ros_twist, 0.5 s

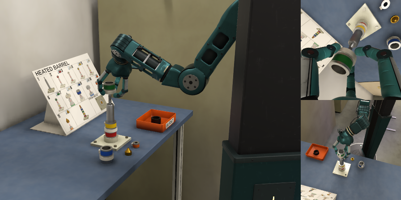R 383 414 216, 26 25 -93, -94 30 -18, 42, tips 0 -34 152, 16 9 148, -30 17 152. Base. Camera -1011 436 652, 94 -11 -32, -12 -99 0

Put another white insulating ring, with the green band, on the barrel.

twist: {linear: {x: -0.001, y: 0.000, z: -0.123}, angular: {x: 0.00, y: 0.00, z: 0.00}}
gripper: {position: 0.027}
thumb: {thumb_x: 0.000, thumb_y: 0.000, thumb_z: 0.000}
index: {index_x: 0.000, index_y: 0.000, index_z: 0.000}
middle: {middle_x: 0.000, middle_y: 0.000, middle_z: 0.000}
cmd_vel: {linear: {x: 0.000, y: 0.000}, angular: {z: 0.000}}
